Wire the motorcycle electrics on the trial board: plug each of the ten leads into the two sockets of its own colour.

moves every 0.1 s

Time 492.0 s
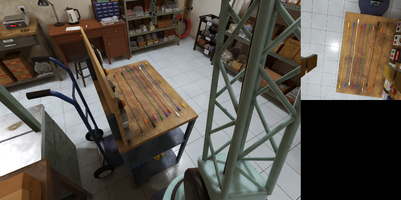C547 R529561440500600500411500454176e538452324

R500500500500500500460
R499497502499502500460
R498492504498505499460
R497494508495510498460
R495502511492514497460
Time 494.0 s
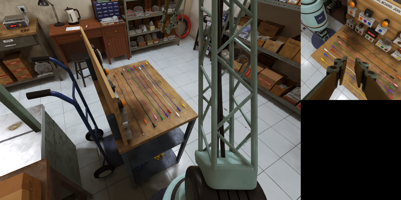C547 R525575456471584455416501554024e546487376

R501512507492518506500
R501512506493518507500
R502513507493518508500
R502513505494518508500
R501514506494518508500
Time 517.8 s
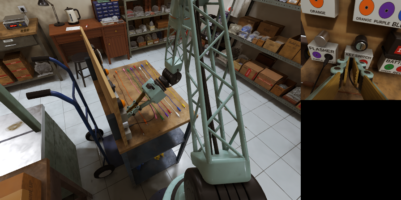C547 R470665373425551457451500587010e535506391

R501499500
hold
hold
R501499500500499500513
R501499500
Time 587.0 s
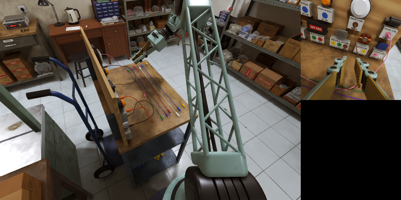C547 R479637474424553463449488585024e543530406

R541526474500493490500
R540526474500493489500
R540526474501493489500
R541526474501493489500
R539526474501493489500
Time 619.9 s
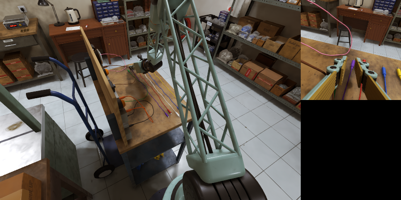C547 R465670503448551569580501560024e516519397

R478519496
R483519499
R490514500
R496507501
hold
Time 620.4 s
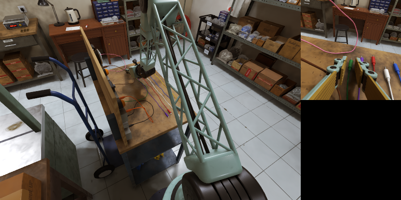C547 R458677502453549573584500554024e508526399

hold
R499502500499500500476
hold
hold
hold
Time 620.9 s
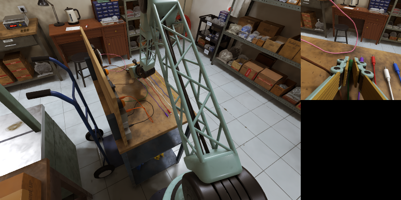C547 R458678502453550573584500554011e508525399

R499502500
hold
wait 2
R506492504
R515481508500498500500
R527472514500494500500
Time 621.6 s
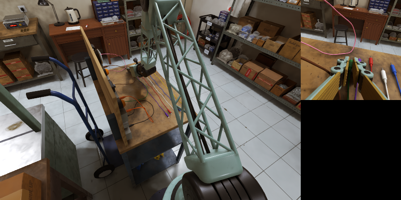C547 R460674503453550573584500554010e511523398

R537471519500490500500
R544474522499487500500
R547475521500486501500
R547475518500486501500
R544473511500485501500
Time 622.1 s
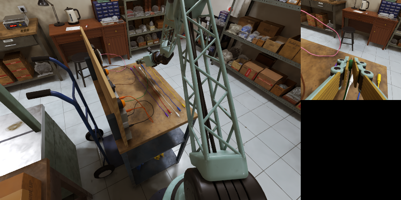C547 R481661513440550562572500570010e536518399

R532470491500484501500
R519467470500483500500
R507469455500482500500
R503473450499480500500
R501476448499478501500
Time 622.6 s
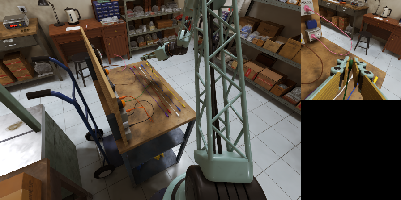C547 R491646499425550543549499587010e551508393

R501477447499478501500
R500479446499478501500
R499482445498478501500
R497488445498477501500
R493496446498477501500
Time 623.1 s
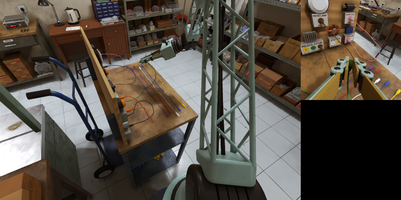C547 R491636471415550515517499599010e556500387

R481510455499478501500
R468523465499479501500
R459531474498480501500
R456532477499481501500
R455530479500483501500
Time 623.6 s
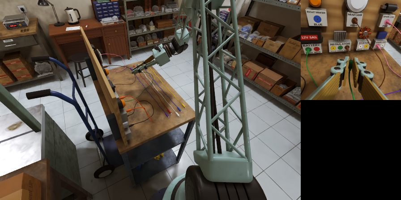C547 R478645454415550486484500599010e546511395

R455529479500485500500
R455528479500487500500
R457527480501488500500
R462523483501490501500
R468520485500493500500
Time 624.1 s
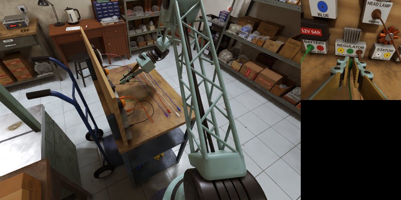C547 R453660443421550463457500591010e528525402

R477515489500497500500
R483511492
R492505496
hold
R500499500
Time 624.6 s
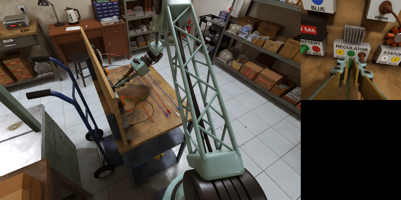C547 R446665439422550461455500589010e522528403

R500499500500499500500
hold
hold
R497500498500499500500
R494500496500497500500
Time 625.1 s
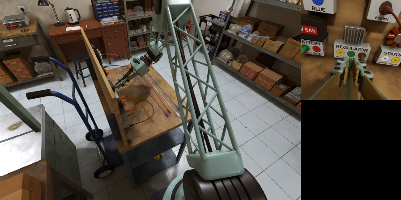C547 R446665439423550460454500589010e521528403

R491501495
R492500496
R493500496
R495500497
R495500497
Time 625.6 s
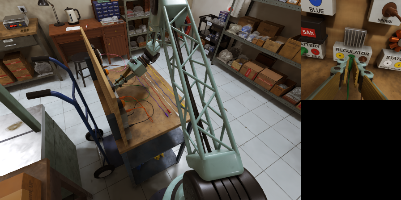C547 R442665437424550458452500588010e518528403

R496500498
R496500498
R496500498
hold
hold
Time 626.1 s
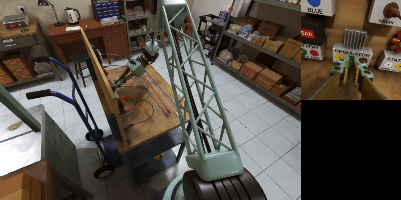C547 R440665436424550458452500588010e517528402

hold
R495500498
R492500497499500501500
R489501495
R488501494
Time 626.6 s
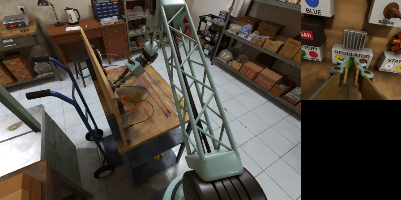C547 R438665435424550458452500588010e516528402

R489501494500500502500
hold
hold
R496500498499500501500
R499500500
R500500500500500501500
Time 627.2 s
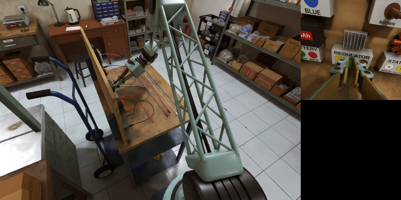C547 R438665435424550459452500588010e516528402

R500500500
R500499500
hold
hold
R500500500500500500513
hold
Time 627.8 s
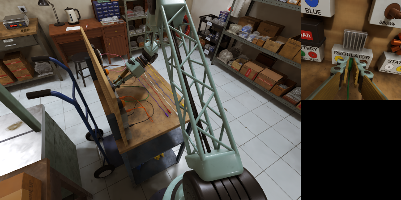C547 R438665435424550459452500588010e516528402

hold
hold
hold
hold
R505496503
R515490508
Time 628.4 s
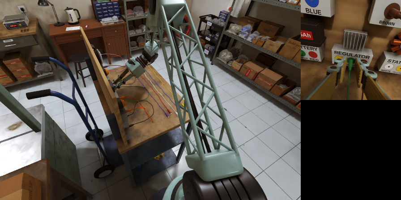C547 R439665436424550459452500588024e517527402

R526483513
R535478518
R540475520
R543473521
R543472521500498500500
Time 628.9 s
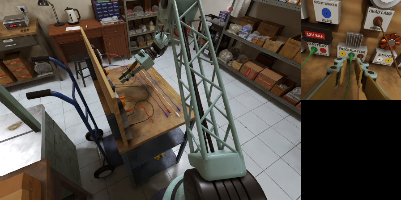C547 R457654445424550459452499588024e529523401

R543472522500495499500
R541472521500492498500
R541472520501489498500
R542473513502487498500
R545476504502485497500
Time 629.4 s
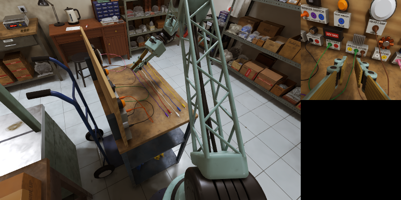C547 R477640454431553452442499582024e539522402

R545485490502484497500
R544499477502483497500
R543510468503482496500
R542516465503481496500
R541517465503481496500
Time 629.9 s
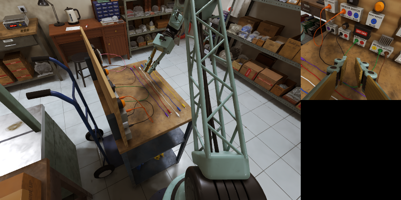C547 R502638444451561438421498561024e544519400

R540520466504481496500
R540520466504481496500
R539522466504481496500
R538525467504482496500
R536525468504484496500
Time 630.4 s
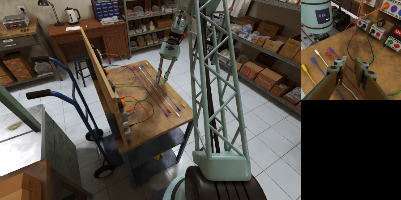C547 R523649426472567431407498536024e545514397

R533525472504486497500
R528525477503489497500
R520521483502492498500
R513517488
R508511493
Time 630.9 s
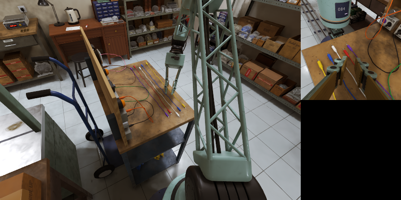C547 R535660416484570431402498522024e547512396

hold
hold
R499500500
hold
R499501497499498499500
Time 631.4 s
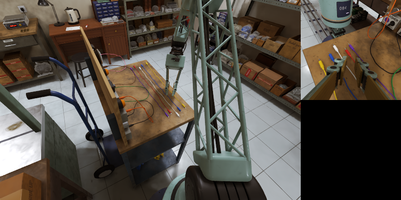C547 R536661415485570431402499521024e547513396

R497502493498494500500
R494504489496490500500
R493505487495487500500
R493505487494485500500
R493505487494484500500
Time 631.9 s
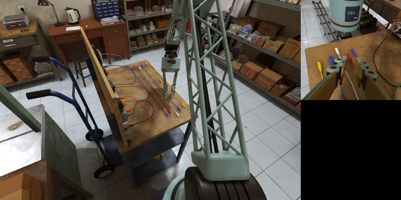C547 R534663410495567426400500506024e539516398

R493505487494484499500
R493505487494485499500
R494505487494485499500
R494506487494485498500
R493507486494485498500
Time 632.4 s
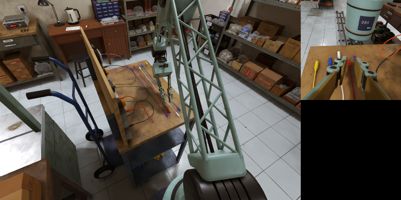C547 R530666403519558421403500477024e524522401

R493507486495485498500
R494508483495485498500
R493511480496487497500
R494515478497490498500
R496518477
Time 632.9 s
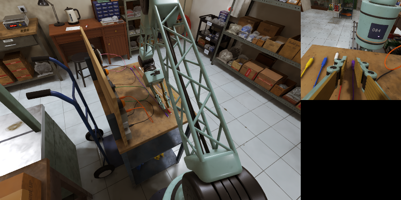C547 R527671395539551423410501456024e508527400

R498518481
R499515488
R499510495
hold
R500502500
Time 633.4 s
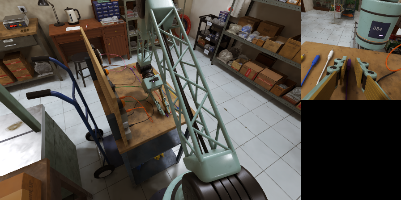C547 R526678388541549423412500453024e506530401

R500502500500500500490
R500502500500500500490
R500502500501500500490
R501502501501500500483
hold
